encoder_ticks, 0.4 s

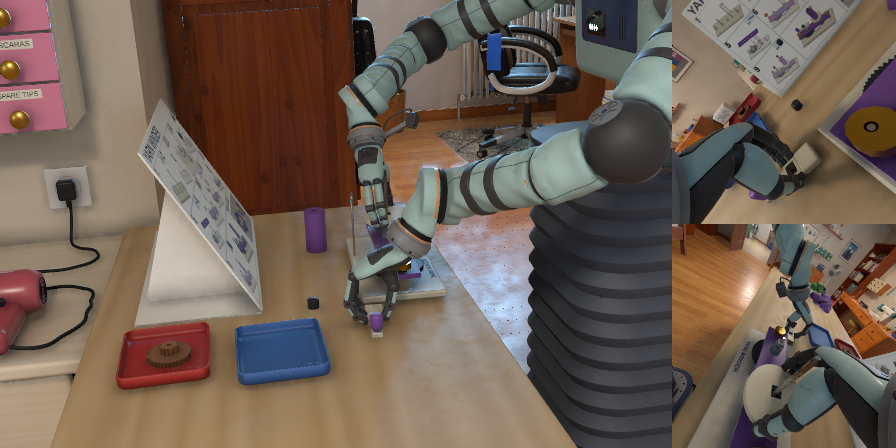R joints 56 43 -68 92 99 -56 2, 435 -62 87, -21 2 -98, 38 92 -7, 65, tips 13 0 105, 20 77 105, 6 77 105. L joints 48 45 -74 93 38 -62 91, 499 167 14, -1 0 -100, -100 9 1, 17, tips 13 -23 105, 19 -52 105, 5 -53 105. Torso joints 311. Base. Camera 667 1201 529, -11 -94 -34, -99 14 -6
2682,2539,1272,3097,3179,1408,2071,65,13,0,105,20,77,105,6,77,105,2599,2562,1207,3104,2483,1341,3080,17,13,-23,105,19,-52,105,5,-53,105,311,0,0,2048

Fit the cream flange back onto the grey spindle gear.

2661,2551,1277,3116,3147,1456,2046,50,14,19,105,19,66,105,6,69,104,2598,2561,1207,3103,2483,1341,3080,2,14,-35,101,19,-46,104,5,-47,103,311,0,0,2048
